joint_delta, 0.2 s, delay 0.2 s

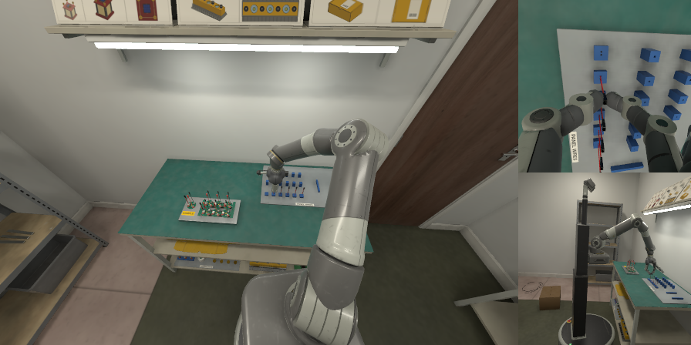R joints 32 51 41 101 -67 46 39, 662 -25 105, 16 -4 -99, 97 -20 17, 0, tips 0 -13 175, 30 121 160, 0 10 178, -30 121 160. Torso joints 825. Base. Head -7 46. Camera 20 147 896, 69 -9 -72, -12 -99 0

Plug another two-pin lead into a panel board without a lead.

R505488507504508508491500t500510496i500488509m500483493r500488509 B500500500
